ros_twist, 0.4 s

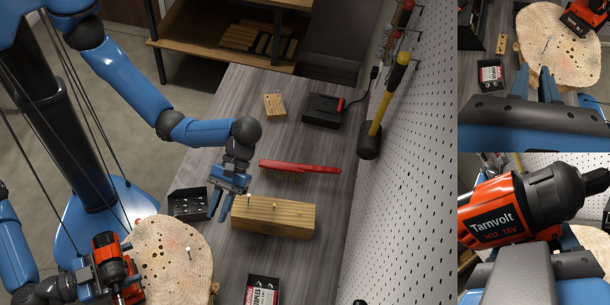R 725 132 337, 4 100 1, 99 -3 -16, 65. L 683 360 307, 48 -60 -64, -79 -62 -2, 21. Base. Camera 1134 203 1214, -55 24 -80, 42 91 -2

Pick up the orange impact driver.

right_twist: {linear: {x: -0.001, y: 0.000, z: 0.044}, angular: {x: 0.00, y: 0.00, z: 0.00}}
right_gripper: {position: 0.064}
left_twist: {linear: {x: 0.007, y: -0.024, z: -0.011}, angular: {x: 0.00, y: 0.00, z: 0.00}}
left_gripper: {position: 0.021}
cmd_vel: {linear: {x: 0.000, y: 0.000}, angular: {z: 0.000}}
